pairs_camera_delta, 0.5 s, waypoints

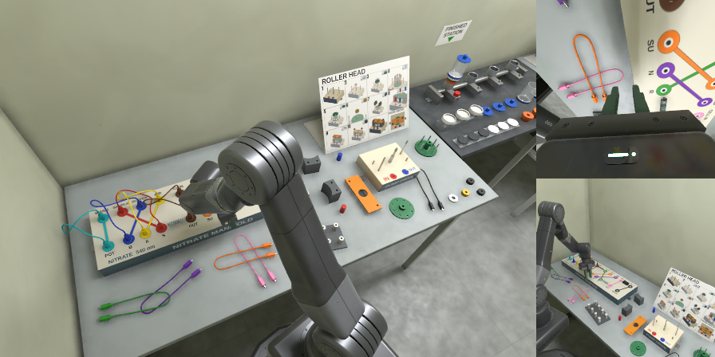R -113 127 1038, 15 57 81, -32 -75 58, 24. Base. Camera 1009, 5 -60 -80

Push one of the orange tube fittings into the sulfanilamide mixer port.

position x=+83 y=+88 z=-17 rotation rx=+11.7 ry=+28.3 rz=-17.0 | base forward=+0 left=+0 turn_left=+0.0
